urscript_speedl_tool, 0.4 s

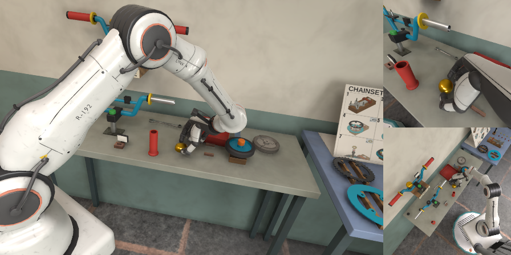R 16 562 776, -47 88 -5, -11 0 99, 36, tips 21 27 164, 22 106 166, 9 62 105, -14 58 94, -30 55 84. Base. Camera 1377, 5 52 85, 99 -10 0

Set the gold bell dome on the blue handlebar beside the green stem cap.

speedl(in_tool([-0.009, 0.000, 0.039, 0.00, 0.00, 0.00]), a=5)
rq_move(203)
set_thumb([0.007, 0.011, -0.023])
set_index([0.005, -0.014, -0.022])
set_middle([0.000, 0.000, 0.000])
set_ring([0.000, 0.000, 0.000])
set_little([0.000, 0.000, 0.000])
set_base([0.000, 0.000, 0.000])
